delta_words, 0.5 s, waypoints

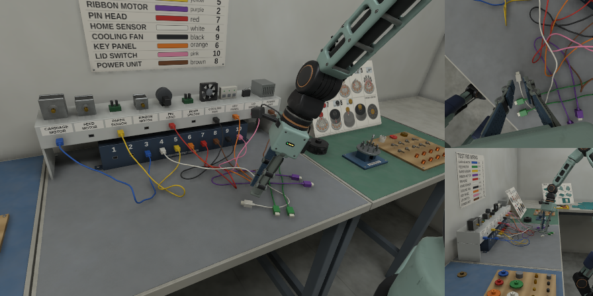R 112 393 528, -31 95 3, 9 0 100, 25. Base. Camera 1263, 3 49 87, 100 -6 0

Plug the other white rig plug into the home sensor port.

R left 8 down 43 near 2 cw 4 B500500500
